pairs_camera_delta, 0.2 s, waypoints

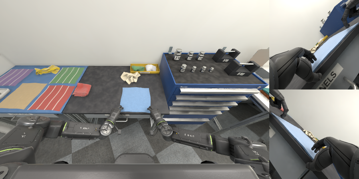R 118 175 685, -18 10 98, -25 -97 6, 40, tips 13 13 105, 20 66 106, 6 66 106, -8 34 55, -18 33 50. L -106 171 688, 17 11 98, -25 97 -6, 40, tips 12 -13 104, 20 -66 105, 5 -66 105, -8 -34 55, -18 -33 50. Base. Head 0 50. Camera 1447, 0 -64 -77

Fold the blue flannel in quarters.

R: position x=+0 y=+7 z=+7 rotation rx=-0.1 ry=+0.0 rz=+0.0 grip=+1 thumb thumb_x=+0 thumb_y=+0 thumb_z=+0 index index_x=+0 index_y=+0 index_z=+0 middle middle_x=+0 middle_y=+0 middle_z=+0 ring ring_x=+0 ring_y=+0 ring_z=+0 little little_x=+1 little_y=+0 little_z=-1 | L: position x=+0 y=+6 z=+6 rotation rx=-0.1 ry=+0.0 rz=+0.0 grip=+1 thumb thumb_x=+0 thumb_y=+0 thumb_z=+0 index index_x=+0 index_y=+0 index_z=+0 middle middle_x=+0 middle_y=+0 middle_z=+0 ring ring_x=+0 ring_y=+0 ring_z=+0 little little_x=+0 little_y=+0 little_z=-1 | base forward=+0 left=+0 turn_left=+0.0 | head pan=+0.1 tilt=+0.0
